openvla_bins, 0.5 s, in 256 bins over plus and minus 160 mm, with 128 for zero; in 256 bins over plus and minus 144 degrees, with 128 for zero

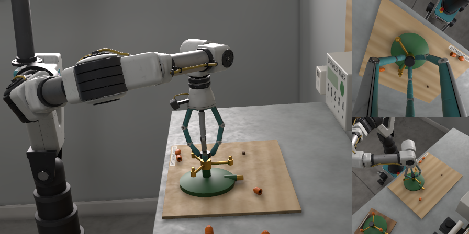R 82 105 1472, 9 93 35, 4 -36 93, 32, tips 0 -24 199, 19 11 199, -19 10 200. Base. Camera 718, -8 -93 -35

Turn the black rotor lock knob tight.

128 127 128 123 77 109 53 128 127 128 129 129 128 127 129 128 128 128 128
